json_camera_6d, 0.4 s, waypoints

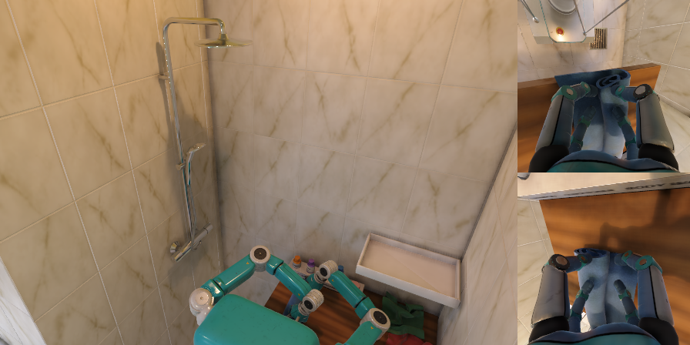R 242 594 1631, -38 68 62, 23 72 -65, 48, tips 0 -31 123, 29 0 123, 0 30 123, -31 0 123. L 150 682 1483, -36 70 62, -91 -10 -41, 35, tips 0 23 122, 21 0 122, 0 -26 122, -28 0 122. Base. Camera 1357, 0 -87 -49
{"right": {"position": [0.242, 0.594, 1.631], "rotation": [0.897, 0.105, 0.429, 0.228, 0.721, -0.654], "gripper": 0.048, "thumb": [0.000, -0.031, 0.123], "index": [0.029, 0.000, 0.123], "middle": [0.000, 0.030, 0.123], "ring": [-0.031, 0.000, 0.123]}, "left": {"position": [0.150, 0.682, 1.483], "rotation": [0.223, 0.711, -0.667, -0.906, -0.102, -0.411], "gripper": 0.035, "thumb": [0.000, 0.023, 0.122], "index": [0.021, 0.000, 0.122], "middle": [0.000, -0.026, 0.122], "ring": [-0.028, 0.000, 0.122]}, "base": [0.000, 0.000, 0.000]}

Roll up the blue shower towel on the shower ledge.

{"right": {"position": [0.242, 0.587, 1.626], "rotation": [0.909, 0.080, 0.409, 0.241, 0.700, -0.672], "gripper": 0.051, "thumb": [0.000, -0.032, 0.123], "index": [0.032, 0.000, 0.123], "middle": [0.000, 0.032, 0.123], "ring": [-0.032, 0.000, 0.123]}, "left": {"position": [0.150, 0.673, 1.479], "rotation": [0.234, 0.690, -0.685, -0.917, -0.077, -0.391], "gripper": 0.037, "thumb": [0.000, 0.023, 0.123], "index": [0.022, 0.000, 0.122], "middle": [0.000, -0.027, 0.122], "ring": [-0.029, 0.000, 0.123]}, "base": [0.000, 0.000, 0.000]}
